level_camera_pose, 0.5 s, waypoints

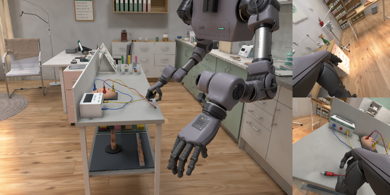R 56 528 1436, 4 98 -20, -100 6 7, 8, tips 16 30 108, 22 63 109, 5 43 74, -11 40 66, -27 37 60. L 122 375 555, 0 100 0, 84 0 55, 96, tips 15 12 123, 26 -105 124, 5 -106 125, -16 -106 122, -40 -102 103. Base. Camera 559, 0 33 94, 100 -1 0
R514632609504598480400506507008t500500500i500500500m500500500r500500500l500500500 L531594389500600500584500555096t500500500i500500500m500500500r500500500l500500500 B500500500

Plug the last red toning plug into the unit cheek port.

R514641606505597478400507506008i501501500
